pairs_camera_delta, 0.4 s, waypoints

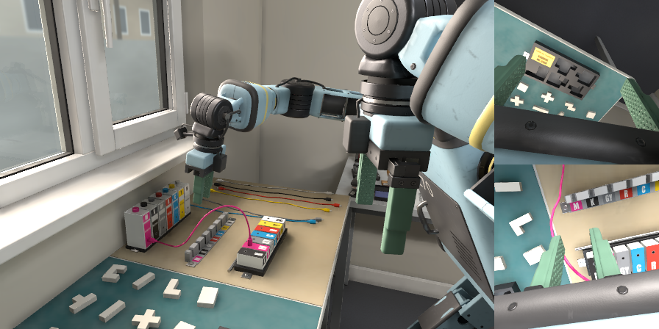R -108 74 874, -15 92 37, 36 -30 89, 30. L 150 59 421, -2 95 31, -7 31 -95, 110. Base. Camera 526, 1 -95 -31

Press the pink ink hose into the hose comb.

R: position x=-29 y=+20 z=+17 rotation rx=-1.2 ry=+0.9 rz=-2.8 | L: position x=+0 y=+0 z=+0 | base forward=+0 left=+0 turn_left=+0.0
